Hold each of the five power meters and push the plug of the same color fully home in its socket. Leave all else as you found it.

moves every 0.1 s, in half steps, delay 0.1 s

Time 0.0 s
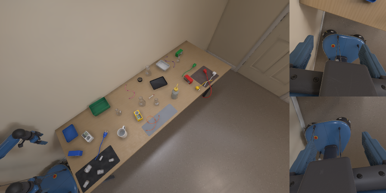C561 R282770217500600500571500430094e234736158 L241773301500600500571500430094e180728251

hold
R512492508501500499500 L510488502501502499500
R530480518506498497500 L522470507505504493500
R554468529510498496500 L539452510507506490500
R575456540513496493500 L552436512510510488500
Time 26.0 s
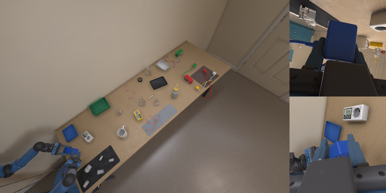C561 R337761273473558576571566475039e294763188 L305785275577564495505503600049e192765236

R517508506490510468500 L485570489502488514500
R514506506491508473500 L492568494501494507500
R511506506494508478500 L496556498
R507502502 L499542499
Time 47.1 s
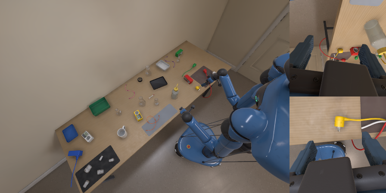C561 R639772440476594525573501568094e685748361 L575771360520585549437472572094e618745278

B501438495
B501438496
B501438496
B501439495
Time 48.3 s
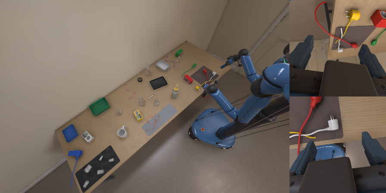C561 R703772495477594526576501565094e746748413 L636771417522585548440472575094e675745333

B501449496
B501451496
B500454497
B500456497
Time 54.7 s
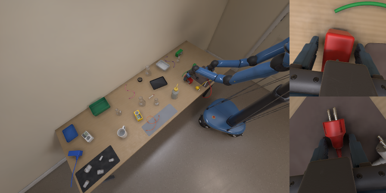C561 R664813499498597526600500509044e741735466 L603809480487597522585500552075e671738416

L500500500
hold
R500500500500500500460 L500500500500500500460
R500500500500500500460 L500498500500500500460
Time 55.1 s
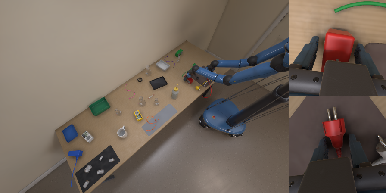C561 R664813499498597526600500509044e741735466 L603809480486597522585500552075e671738416

R500498500500500500460 L501498499500500500460
hold
R501500499500500500465 L500500500500500500460
L500500500500500500460
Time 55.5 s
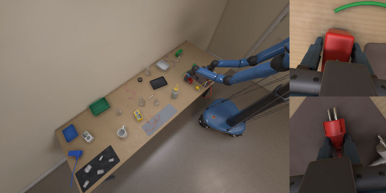C561 R664812499498597526600500509022e741735466 L603809480486597522585500552049e671738416

L500500500500500500490
L500500500500500500490
L500500500500500500490
hold
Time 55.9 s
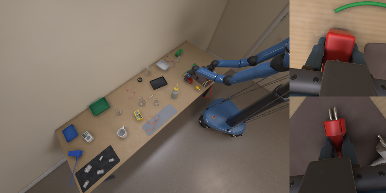C561 R664812499498597526600500509021e741735466 L603809480486597522585500552049e671738416

hold
hold
hold
hold
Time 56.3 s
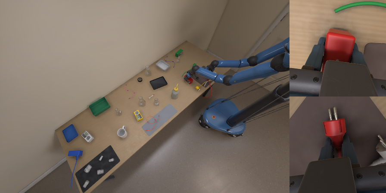C561 R664812499498597526600500509021e741735466 L603809480486597522585500552049e671738416

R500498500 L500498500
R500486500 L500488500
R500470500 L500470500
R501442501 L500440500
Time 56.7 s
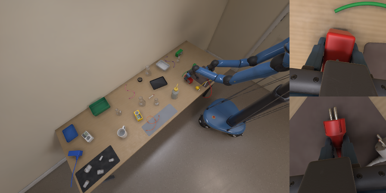C561 R664810499498597526600500509021e742736466 L603807480486597522585500552049e671738415

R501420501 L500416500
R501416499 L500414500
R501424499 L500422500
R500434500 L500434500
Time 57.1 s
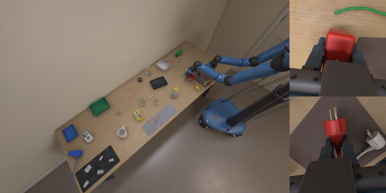C561 R665792499497597526600500509021e744737465 L603789480486596522585500552049e672739415

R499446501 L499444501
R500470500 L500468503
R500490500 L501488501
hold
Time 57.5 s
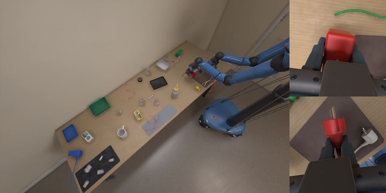C561 R664785499498597526600500509019e743737465 L603782481486597522585500552049e671738415

hold
hold
hold
hold
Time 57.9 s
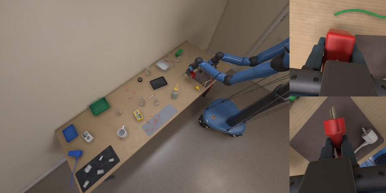C561 R664785499498597526600500509019e743737465 L603782481486597522585500552049e671738415

R501498499
hold
hold
hold
